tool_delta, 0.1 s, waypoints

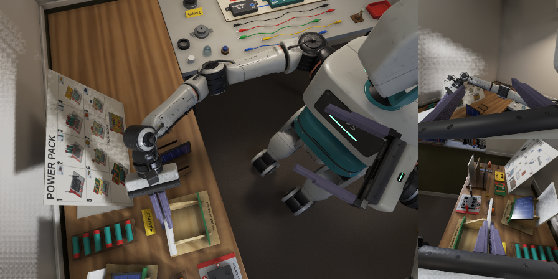R -109 725 53, 18 70 -69, -97 0 -26, 5. L 220 458 194, -85 2 52, 50 -23 83, 128. Base. Camera 895, 1 92 39, 100 -1 0

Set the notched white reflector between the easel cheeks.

R499500501499501501525 L499500500501500499500 B500500500
